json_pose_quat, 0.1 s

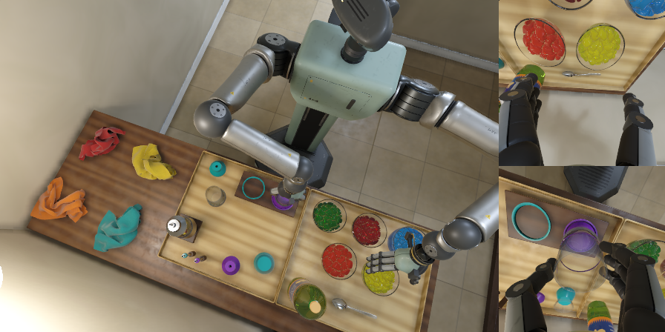R 434 -17 172, -1 2 -100, -36 93 2, 71, tips 0 -47 145, 23 34 146, 0 42 146, -23 34 147. L 581 392 251, 42 0 -91, 0 100 0, 126, tips 0 76 145, 23 -74 147, 0 -74 147, -23 -74 147. Base. Camera 652 -85 1232, -25 -10 -96, -36 93 -1
{"right": {"position": [0.434, -0.017, 0.172], "rotation": [0.001, 0.185, -0.983, -0.010], "gripper": 0.071, "thumb": [0.000, -0.047, 0.145], "index": [0.023, 0.034, 0.146], "middle": [0.000, 0.042, 0.146], "ring": [-0.023, 0.034, 0.147]}, "left": {"position": [0.581, 0.392, 0.251], "rotation": [0.216, -0.002, 0.976, 0.000], "gripper": 0.126, "thumb": [0.000, 0.076, 0.145], "index": [0.023, -0.074, 0.147], "middle": [0.000, -0.074, 0.147], "ring": [-0.023, -0.074, 0.147]}, "base": [0.000, 0.000, 0.000]}

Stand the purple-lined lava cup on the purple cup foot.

{"right": {"position": [0.435, -0.019, 0.170], "gripper": 0.073, "thumb": [0.000, -0.048, 0.145], "index": [0.023, 0.035, 0.146], "middle": [0.000, 0.043, 0.146], "ring": [-0.023, 0.035, 0.147]}, "left": {"position": [0.582, 0.392, 0.251]}}
